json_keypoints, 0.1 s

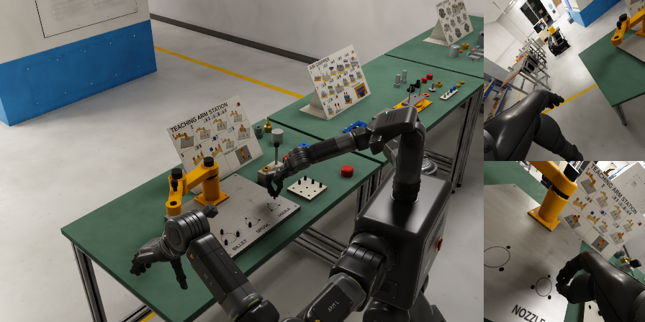R 561 -309 70, 0 0 -100, 99 -17 0, 2, tips 15 39 124, 24 54 125, 6 58 125, -10 41 57, -22 41 51. L 402 478 382, 0 0 -100, -100 1 0, 96, tips 15 12 123, 21 -106 124, 4 -106 125, -13 -107 122, -28 -104 102. Base. Camera -247 1076 1234, 48 -70 -53, -83 -55 -3
{"right": {"points": [561.3, -309.1, 190.4, 550.4, -307.4, 70.4, 571.9, -311.1, 70.4], "thumb": [15.4, 38.9, 124.3], "index": [24.2, 53.6, 125.3], "middle": [6.1, 57.8, 125.3], "ring": [-10.2, 41.3, 56.6], "little": [-21.5, 41.2, 51.0]}, "left": {"points": [401.7, 477.7, 502.0, 343.9, 478.4, 381.9, 459.9, 477.6, 382.0], "thumb": [15.0, 12.0, 123.1], "index": [21.1, -105.7, 124.2], "middle": [4.0, -106.2, 125.3], "ring": [-12.6, -106.9, 121.5], "little": [-28.1, -104.4, 102.2]}, "base": [0.0, 0.0, 0.000]}

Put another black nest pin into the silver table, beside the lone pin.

{"right": {"points": [580.6, -251.8, 186.7, 570.9, -250.3, 66.7, 590.6, -253.7, 66.7], "thumb": [15.4, 49.9, 120.3], "index": [22.2, 48.6, 123.3], "middle": [6.0, 50.4, 122.3], "ring": [-10.1, 43.3, 55.7], "little": [-21.3, 41.7, 50.9]}, "left": {"points": [401.6, 477.8, 502.6, 343.8, 478.5, 382.5, 459.8, 477.6, 382.7]}, "base": [0.1, 0.0, 0.000]}
